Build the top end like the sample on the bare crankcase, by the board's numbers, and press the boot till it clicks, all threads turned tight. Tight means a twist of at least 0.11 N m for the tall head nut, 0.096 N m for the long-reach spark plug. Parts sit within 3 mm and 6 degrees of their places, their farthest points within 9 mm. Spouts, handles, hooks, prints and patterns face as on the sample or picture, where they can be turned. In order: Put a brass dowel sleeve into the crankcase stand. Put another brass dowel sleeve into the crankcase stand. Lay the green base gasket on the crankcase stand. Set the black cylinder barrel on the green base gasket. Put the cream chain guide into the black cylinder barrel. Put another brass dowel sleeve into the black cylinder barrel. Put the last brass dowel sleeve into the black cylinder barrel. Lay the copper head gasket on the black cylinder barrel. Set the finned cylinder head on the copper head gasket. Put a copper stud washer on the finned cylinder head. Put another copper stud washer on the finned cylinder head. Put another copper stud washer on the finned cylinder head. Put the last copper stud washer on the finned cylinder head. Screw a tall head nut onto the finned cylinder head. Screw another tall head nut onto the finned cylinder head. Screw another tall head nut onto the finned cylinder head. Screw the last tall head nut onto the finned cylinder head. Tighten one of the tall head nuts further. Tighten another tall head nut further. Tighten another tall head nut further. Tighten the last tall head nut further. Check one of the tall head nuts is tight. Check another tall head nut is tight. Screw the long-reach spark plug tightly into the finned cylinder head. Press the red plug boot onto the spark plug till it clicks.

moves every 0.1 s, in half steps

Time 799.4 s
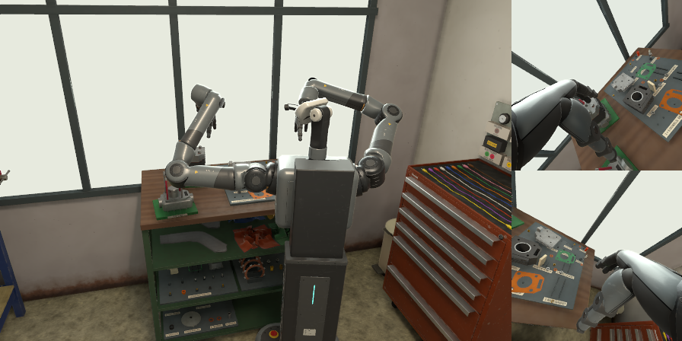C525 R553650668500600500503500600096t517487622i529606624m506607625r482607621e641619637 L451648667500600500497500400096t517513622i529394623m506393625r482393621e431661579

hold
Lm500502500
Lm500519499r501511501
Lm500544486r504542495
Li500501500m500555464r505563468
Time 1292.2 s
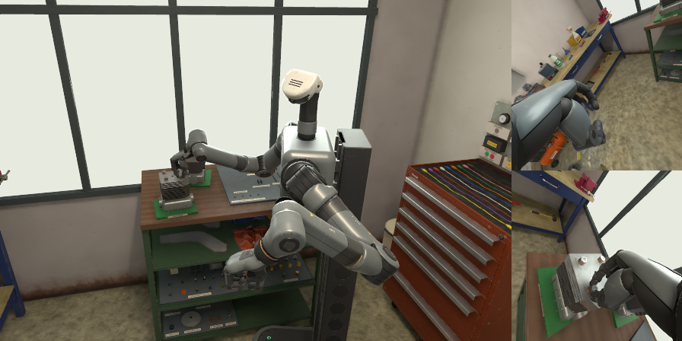C525 R418692642501600507414498552000t512534623i524556624m506545563r486543556e514687657 L496668435500600499597500476010t518472607i526435609m506456575r487460567e586668460

R501498498500514500500
Rt517531486i498472484
hold
hold
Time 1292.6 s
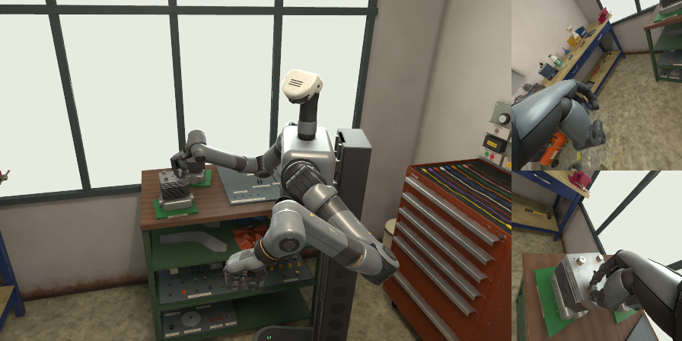C525 R418692642502600507417498555000t514534623i524556624m506545563r486543556e513687656 L496668435500600499597500475010t518472607i526435609m506456575r487460567e586668460

R501498498501508498500
R501498498500516500500
R501498498500522500500
R503498499500522500500t516532485i498471484
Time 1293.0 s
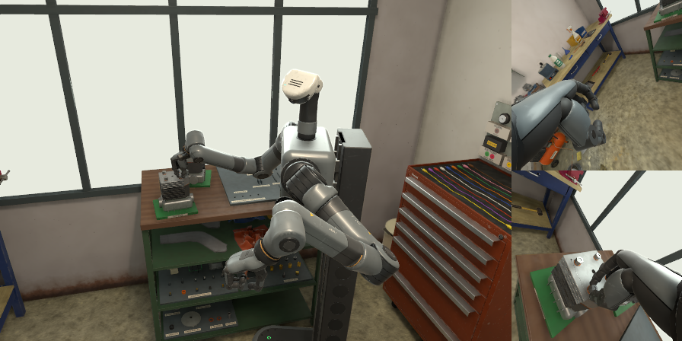C525 R418692642503600507422498563000t514534623i524556624m506545563r486543556e511688654 L496668435500600499597500476010t518472607i526435609m506456575r487460567e586668460

R503498499500522500500
R503498499500520500500
R501498498500498500500
R501500503
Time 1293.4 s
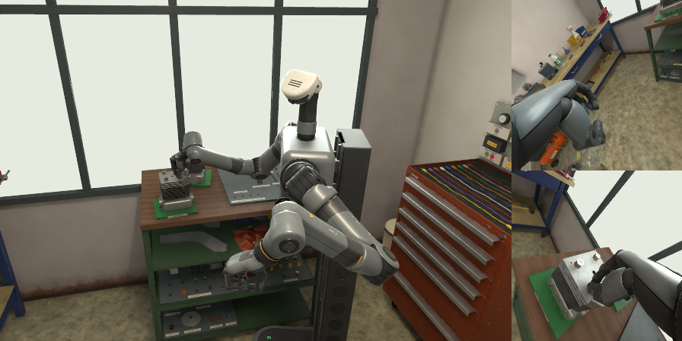C525 R417692641503600506427498568000t528547619i524553624m506545563r486543556e509688652 L496669434500600499597500476010t518472607i526435609m506456575r487460567e587668460

Rt495519491i498473485
R509498505i498473484 L503498503
hold
R509500505i498472484
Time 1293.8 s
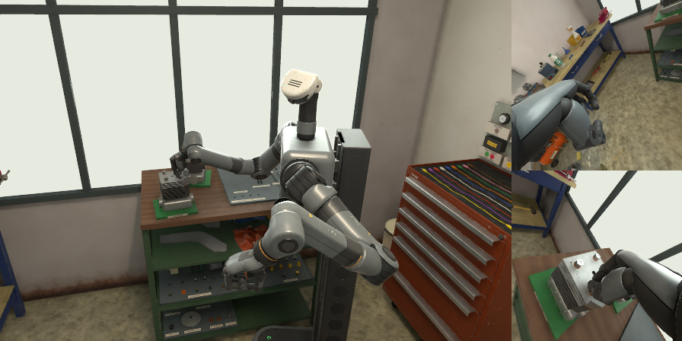C525 R417692641502600506426498568000t528548618i524553624m506545563r486543556e509688653 L496669435500600499597500476010t518472607i526435609m506456575r487460567e587668460

R507500504t489488505i500503501m500499505r500498505
R505498504t489492505m500499512r500497511
R505496504
R505496504t491494504m500500506
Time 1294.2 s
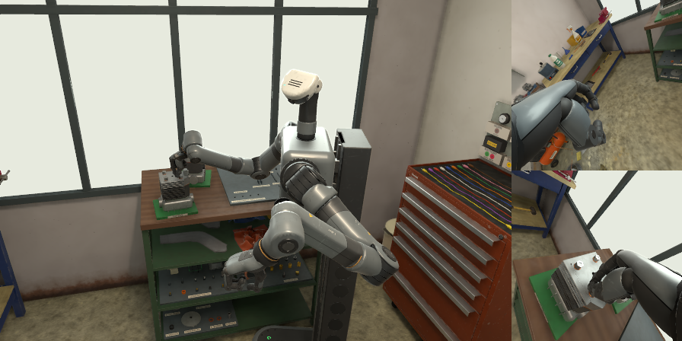C525 R417691641502600506426497568000t524546622i524558626m506544574r487540566e508687653 L496669435500600499597500476010t518472607i526435609m506456575r487460567e586668460

R506492506t492496501i499493498
R504492506t495510496i498480492m500500498r500501498 L506496502
Rt497522489i497470485m500500497r500500497
Rt498527486i497469482m500500497r500500497 L503498503
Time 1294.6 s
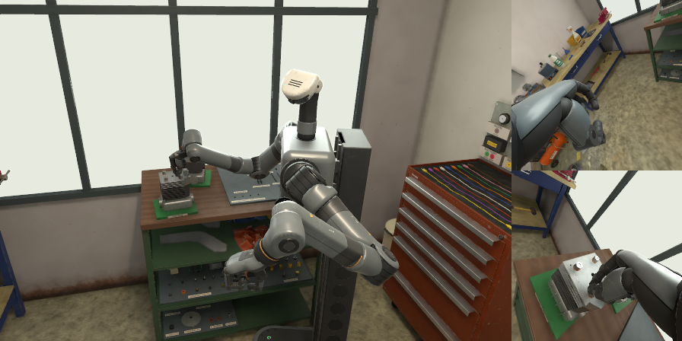C525 R417690641502600506426498568000t523543623i524554625m506544573r487540565e508687652 L496668435500600499597500475010t518472607i526435609m506456575r487460567e586668460

Rm500500497r500500497
R503498503500500500500i498471483m500500497r500500497
Rt499525485i498472483m500500497r500500497
Ri498473483m500500497r500500497
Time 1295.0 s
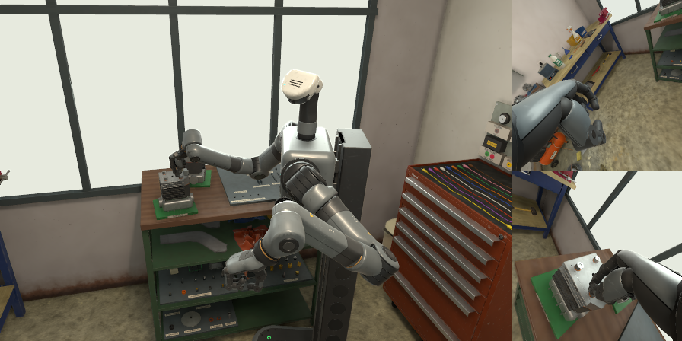C525 R417690640502600505426498568000t521544622i524553624m506544569r487540561e507687652 L496668435500600499597500476010t518472607i526435609m506456575r487460567e586668460

Rt500523485m500500497r500500497
Ri498474484m500500497 L502498501
Rt500522487i498476485r500501498
R502496505t499512492i499486491m500500501r500500501
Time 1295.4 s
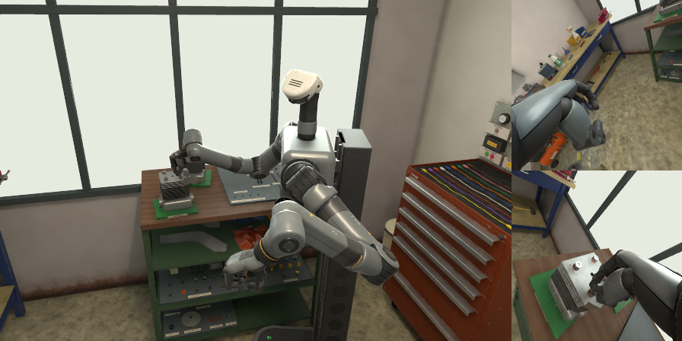C525 R417690641502600506427498568000t518545620i524553624m506544566r487541558e507687652 L496668435500600499597500475010t518472607i526435609m506456575r487460567e586668460

R500492500500498500500t498492500i500504500m500500506r500500505
R498486499500486500500t497477502i501518503r500499508 L501500498
R497480501500472500500t498477503i502519504m500500506
R498480506498456499500t499484502i501514502m500500504r500500504
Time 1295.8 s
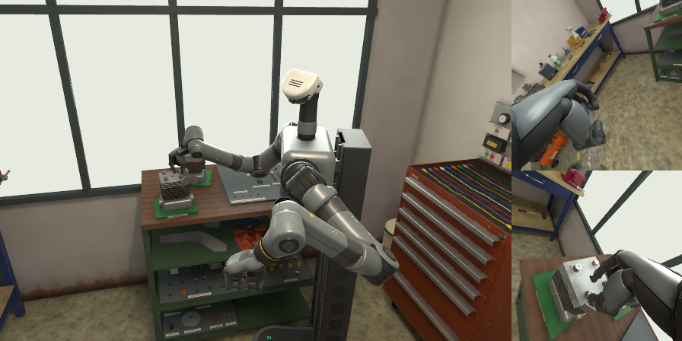C525 R417686641502600506418498557016t516524622i526569626m506543573r487540566e508686654 L496668435500600499597500475010t518472607i526435609m506456575r487460567e586668460

R496482511498444499500t500495501i500504500m500500503
R497484516498438499500t500500501i500499500
R495486520498438499500t501502501i500498500 L499500502
R495492521498438499500i500498499
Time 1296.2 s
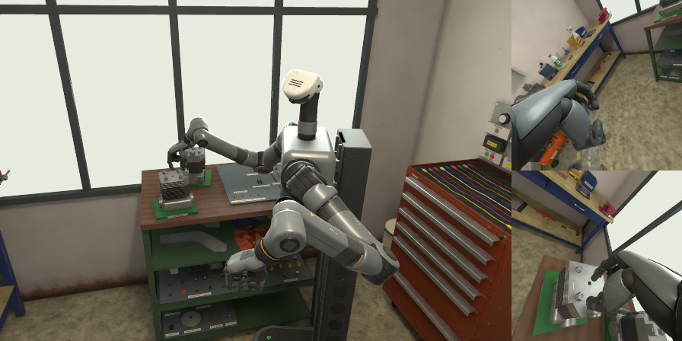C525 R416683644500600505401499514017t516523623i526570626m506544575r487540567e513684660 L497668435500600499597500476010t518472607i526435609m506456575r487460567e586668460

R493496521498438499500t501502500i500498499
R495500521496438499500t500502500
R494502523496438499500
R495504521498438499500i500499500
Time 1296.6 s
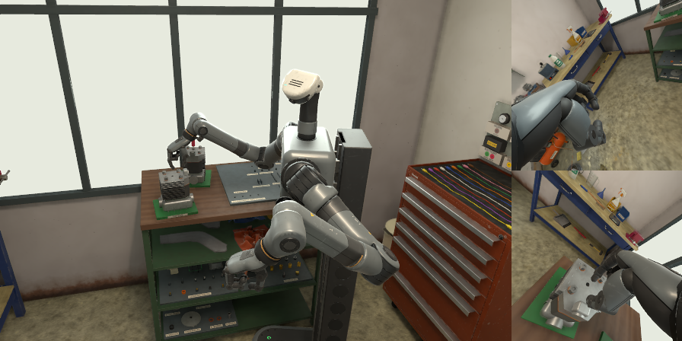C525 R415683649498600503405499468015t517525623i525568625m506544575r487540567e515680665 L497668435500600499597500476010t518472607i526435609m506456575r487460567e586668460

R493504521498436499500
R493506521498436499500
R494506519499438497500t500501501i500499500
R496508518499438497500
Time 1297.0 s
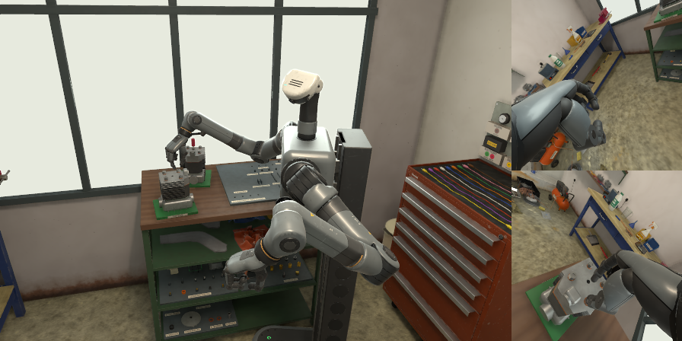C525 R413684653498600501430499428014t517525624i525567625m506544575r487540567e511674668 L497668435500600499597500476010t518472607i526435609m506456575r487460567e586668460

R496510518499436497500
R497512516499436497500
R497514516501438498500
R498516512501438498500
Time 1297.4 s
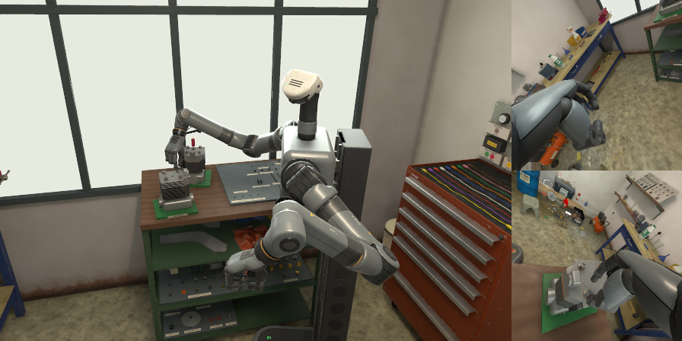C525 R412687656499600500471500404013t517526624i525567625m506544575r487540567e501666667 L497668435500600499597500476010t518472607i526435609m506456575r487460567e586668460

R499518508501440498500e453454488
R499518504501454498500e467462491
R501514504500470500500e480472497
R501510503500484500500e491482501
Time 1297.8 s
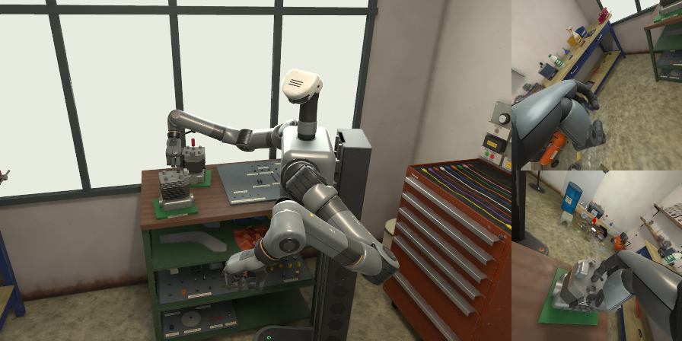C525 R412691657500600499501499400013t517526624i525567625m506544575r487540567e494659665 L497668435500600499597500476010t518472607i526435609m506456575r487460567e586668460

Re497490503
R500502500500498500500
hold
hold
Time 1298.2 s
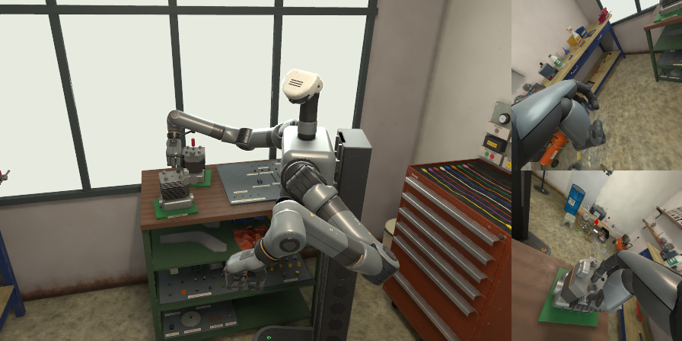C525 R412691657500600499502499400013t517526624i525567625m506544575r487540567e493657665 L497668435500600499597500476010t518472607i526435609m506456575r487460567e586668460

R499504496502498501500t500504500i500496500
R498506493502496501500t500506500i499494500
R498504493t500506500i499494500
Rt500506500i499493500
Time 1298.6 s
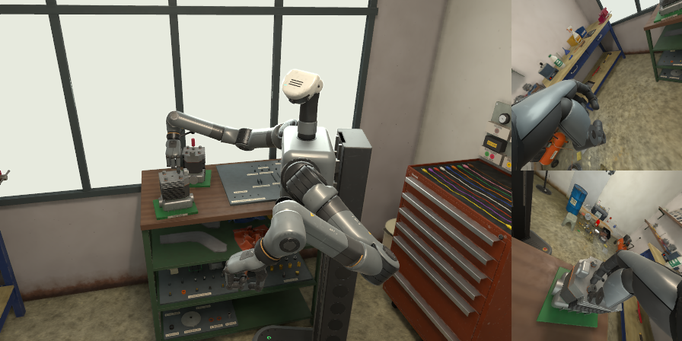C525 R412692656500600500504500400005t517530624i525561625m506544575r487540567e493657665 L497668435500600499597500476010t518472607i526435609m506456575r487460567e586668460

R500502500501502498500t500501499i499493499
Rt500501499i499493499
R500502500500504500500t501508498i500493498
R500500500500506500500t502521493i498482492m500500498r500500498
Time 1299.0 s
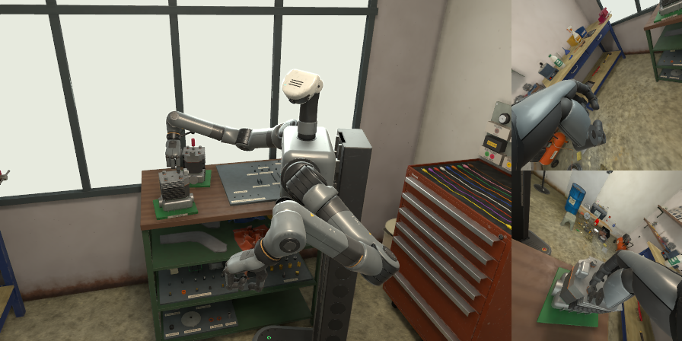C525 R412692656500600500502500400003t516530624i524557625m506544575r487540567e493658665 L497668435500600499597500476010t518472607i526435609m506456575r487460567e586668460

R499500502500506500500t504533487i498473485m500500497r500500497
R499500502499506502500t505535485i497470483
R500500500499506502500m500500497r500500497
R498500499500508500500m500500497r500500497
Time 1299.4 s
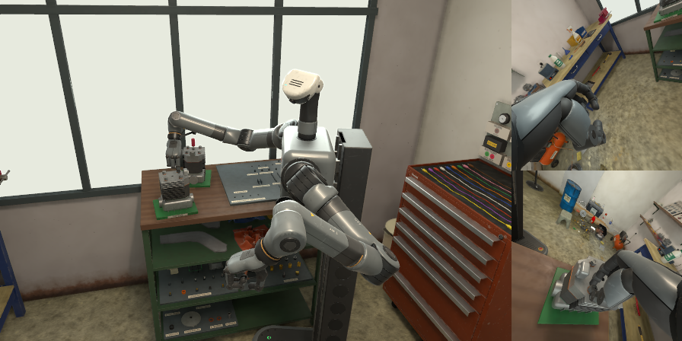C525 R412692656500600500497500400000t514533623i524556625m506544572r487540564e494659666 L497668435500600499597500476010t518472607i526435609m506456575r487460567e586668460

R498500499502510501500t508532486m500500497r500500497
R498500499502512501500m500500497r500500497
R497500501500514500500
R497500501500516500500m500500497r500501497
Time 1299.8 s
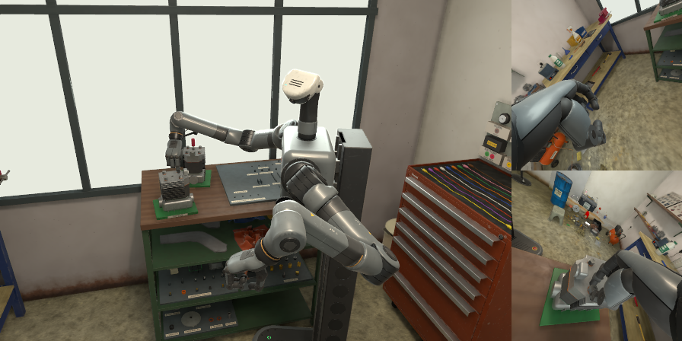C525 R412692657500600500487500401000t513534623i524556625m506544568r487540560e497660667 L497668435500600499597500475010t518472607i526435609m506456575r487460567e586668460

R497500501500518500500
R497500501499520502500t510532486i498470483m500500497r500501498
R497500501499520502500
R497500501502522501500e519504513
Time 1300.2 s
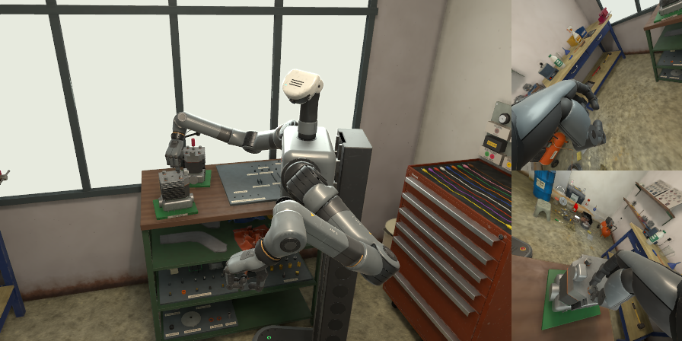C525 R412692657500600500473500404000t511534623i524555625m506544564r487541557e500662669 L497668435500600499597500476010t518472607i526435609m506456575r487460567e586668460

R497500503502522501500t512532486m500501499r500501499
R495500502500522500500
R495500502499522502500
R497500503501522503500
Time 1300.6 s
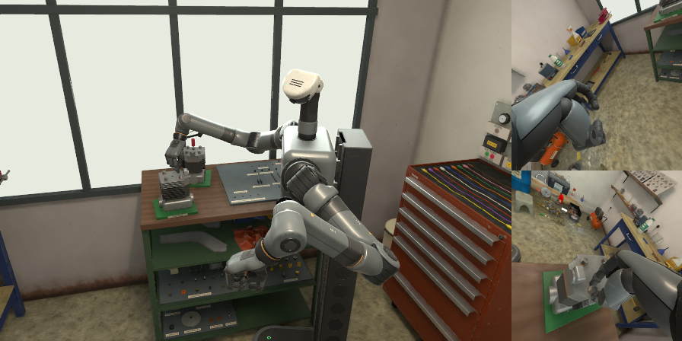C525 R412692657500600500458500409000t510535623i524555625m506545564r487542557e504664671 L497668435500600499597500476010t518472607i526435609m506456575r487460567e587668460

R497500503502522501500t515532486i498471483r500501500
R494500504500522500500
R494498504499522502500
R496498505501522503500
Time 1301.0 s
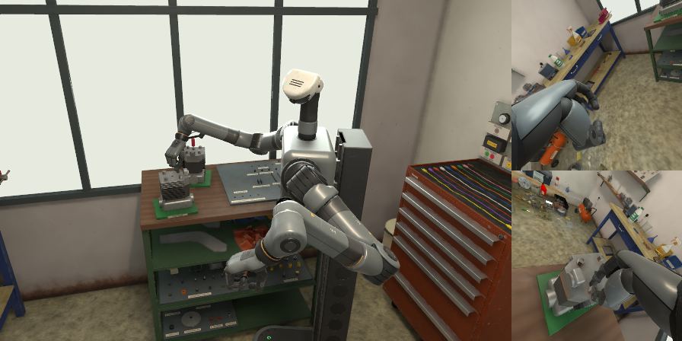C525 R412692657500600500446500416000t510535623i524555624m506545564r486543557e508665672 L497668435500600499597500476010t518472607i526435609m506456575r487460567e587668460

R496500505502522501500t517532485
R496498505500522500500
R496498505500522500500
R496498505501522503500
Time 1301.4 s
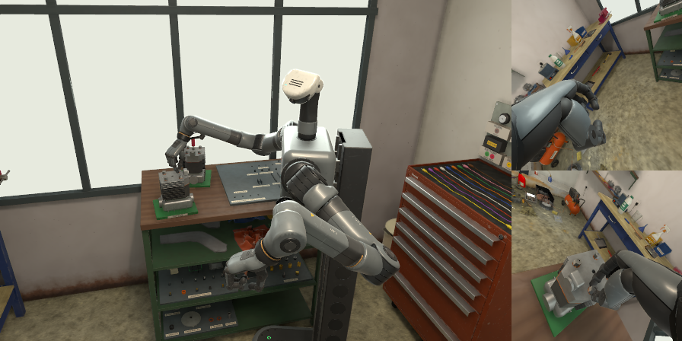C525 R412692657501600500432501426000t510535623i524555624m506545564r486543557e511667673 L497668435500600499597500476010t518472607i526435609m506456575r487460567e587668460

R496498505501514503500t518532485
hold
hold
R499502502500500500500t520532485
hold
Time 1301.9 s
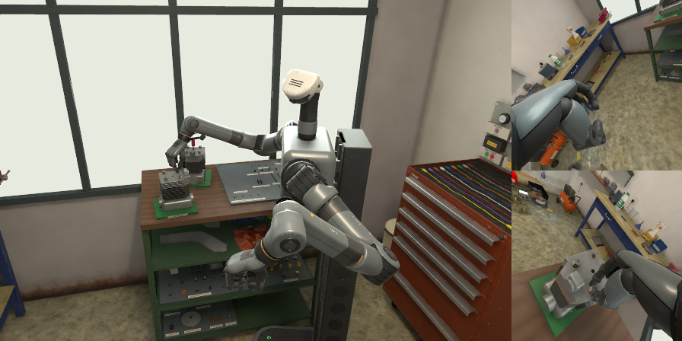C525 R412692657500600500430500428000t510535623i524555624m506545564r486543557e513668674 L497668435500600499597500476010t518472607i526435609m506456575r487460567e586668460

hold
Rt521533484i498470482
R500500500500500500500
hold
hold
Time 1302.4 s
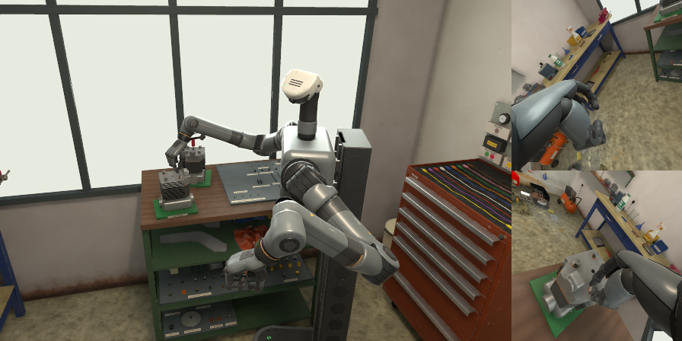C525 R412692657500600499431500427000t510535623i524555624m506545564r486543557e512668674 L497668435500600499597500476010t518472607i526435609m506456575r487460567e586668460

hold
Rt520533485i498471483
R499500502502498501500t511516495i499485493
R496498505502492501500t500499500i500501500
R496498505502490501500
R496498505500492500500t500498500i500501500
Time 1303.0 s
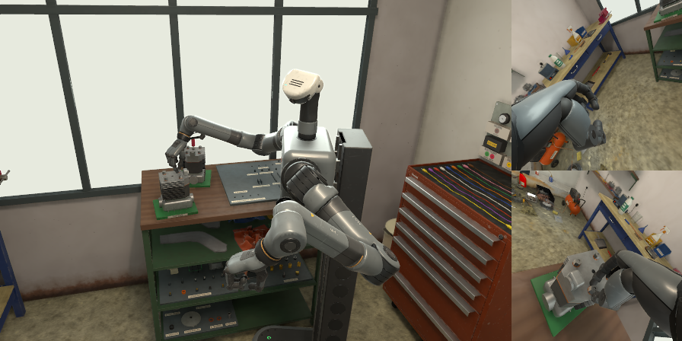C525 R412692657500600500435500424001t509533623i524557625m506545564r486543557e511667673 L497668435500600499597500476010t518472607i526435609m506456575r487460567e586668460

R497500503500496500500t501498500i500501500
R499500502500498500500t500497500i500501500
R501496503t503493500i501508499m500499505r500498504
R501492503t505494500i501509499m500500506r500499505
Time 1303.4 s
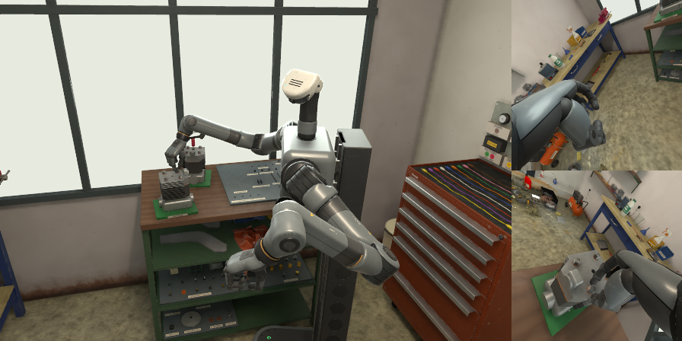C525 R412692657500600500437500422005t510531623i525560625m506545564r486543557e510666673 L497668435500600499597500476010t518472607i526435609m506456575r487460567e586668460

R500486500i501508499m500500506r500499505
R499482497t504499500i500503500m500500506r500499505
R497476497500506500500t502500501i500500501m500500505r500499505
R496472492500512500500t502500501m500500504r500499504
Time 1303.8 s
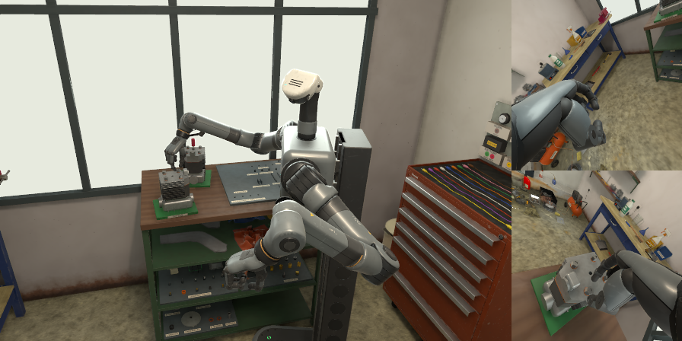C525 R412688657500600500436500423014t516526623i525568625m506544573r487541564e510665674 L497668435500600499597500475010t518472607i526435609m506456575r487460567e586668460

R491470478500522500500m500500502
R483474464500530500500i500499500
R478488454500534500500
R475500451502534501500
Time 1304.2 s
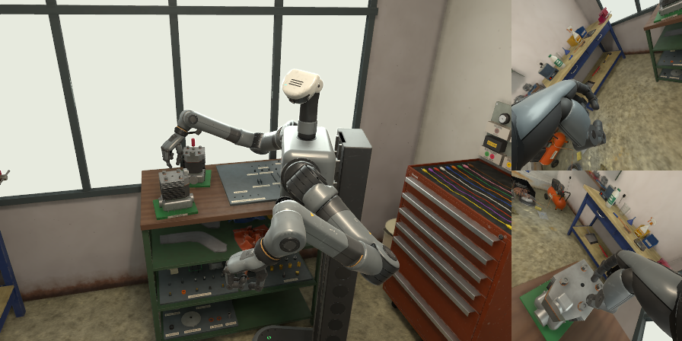C525 R409683652501600500424500436013t517526624i525567625m506544575r487540566e509666673 L497668435500600499597500476010t518472607i526435609m506456575r487460567e586668460

R475508449501534503500
R478512452499534502500
R480522455500536500500
R482528460500532500500
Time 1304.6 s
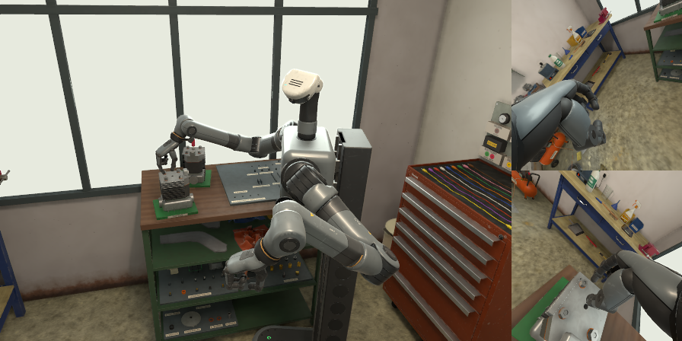C525 R404686640501600500408501461013t517526624i525567625m506544575r487540566e507669669 L497668435500600499597500476010t518472607i526435609m506456575r487460567e586668460

R488528475499522502500
R495522490499512502500
R501514498499506502500
R502508501
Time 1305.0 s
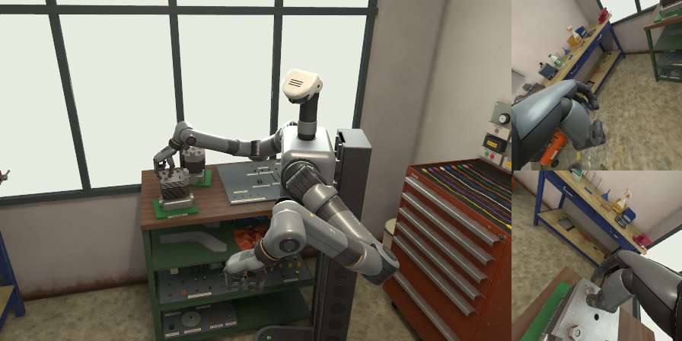C525 R402691637500600500404500472013t517526624i525567625m506544575r487540566e507672667 L497668435500600499597500476010t518472607i526435609m506456575r487460567e587668460

hold
hold
hold
R500502500t500506500i500494500
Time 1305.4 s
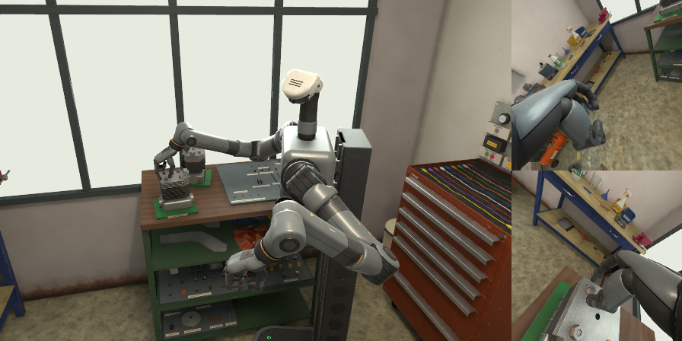C525 R402691636500600500404500472013t517526624i525567625m506544575r487540566e507672667 L497668435500600499597500476010t518472607i526435609m506456575r487460567e586668460

R502506501
Rt500506500i500494500
Rt500500499i499494500
R500500500500502500500i499494500
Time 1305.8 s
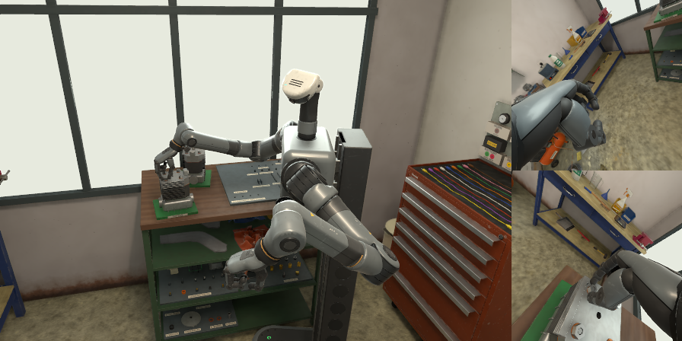C525 R402692637500600500404500472005t517530624i525560625m506544575r487540566e507673667 L497668435500600499597500476010t518472607i526435609m506456575r487460567e586668460

Ri499493500
R500500500501504498500t501506499i500493498
R500500500500506500500t502518495i499483492m500500498r500500498
R502500501500506500500t503529489i498473484m500500497r500500497
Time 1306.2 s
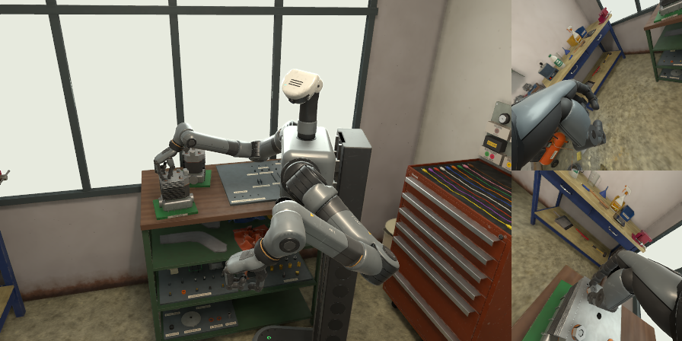C525 R402692636500600500403500475003t516530623i524556625m506544574r487540566e507673667 L497668435500600499597500476010t518472607i526435609m506456575r487460567e586668460

R502500501500506500500t504532487i498471483
R500500500502506501500t505528489i498473485m500500497r500500497
R499498502502508501500t506531487i498471483m500500497r500500497
R501498503500510500500m500500497
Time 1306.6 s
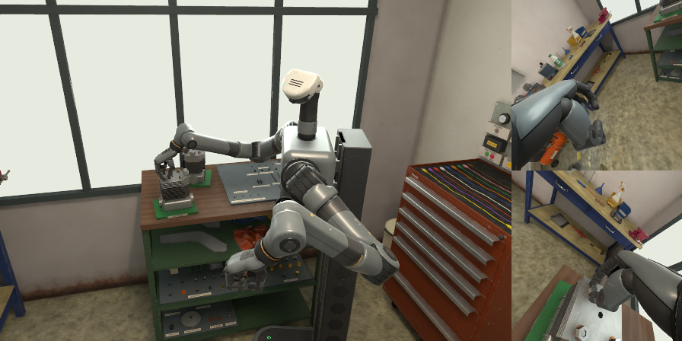C525 R402692636500600501402500480001t515532623i524555625m506544570r487540562e507673667 L497668435500600499597500476010t518472607i526435609m506456575r487460567e586668460

R501498503500512500500m500500497r500500497
R499498502500514500500m500500497
R499498502500516500500
R501498503500518500500t508530487m500500497r500501498
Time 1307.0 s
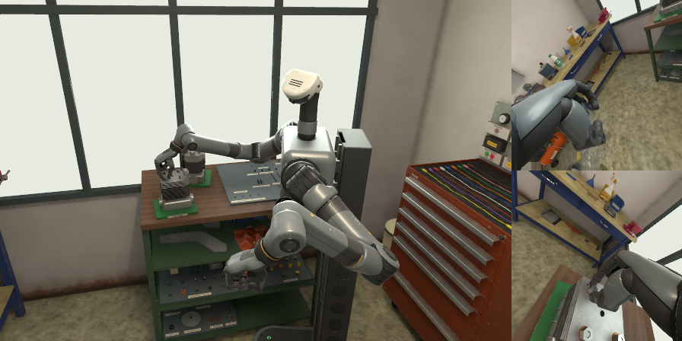C525 R402692636501600500400501491000t513533623i524555625m506544567r487540559e507674666 L497668435500600499597500476010t518472607i526435609m506456575r487460567e587668460

R501498503500520500500
R501498503500520500500
R501498503500520500500m500501498r500501499
R501498503500522500500
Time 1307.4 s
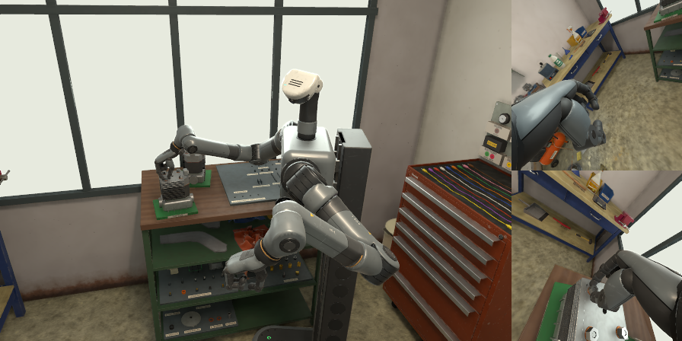C525 R402692636501600500400501506000t512533622i524555624m506544564r487542558e507676664 L497668435500600499597500476010t518472607i526435609m506456575r487460567e587668460

R501498503500522500500
R501498503502520501500t512529488r500501499
R501498503502520501500
R501498503500522500500
